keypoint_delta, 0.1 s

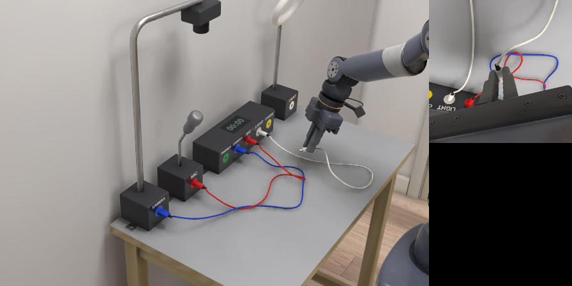R 273 912 1403, -31 95 -9, 27 -1 -96, 10. Base. Camera 996, 1 54 84, 100 -2 0

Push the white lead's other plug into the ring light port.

R509498546503499506491499524 B500500500
